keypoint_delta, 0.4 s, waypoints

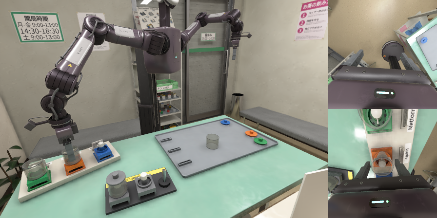R -385 358 519, 0 100 0, -60 0 80, 72. L 521 75 1238, 0 100 0, -38 0 -93, 110. Base. Camera 452, -2 35 94, 100 5 0

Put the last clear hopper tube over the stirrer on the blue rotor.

R501482501 L501501501500499500500499500 B500500500
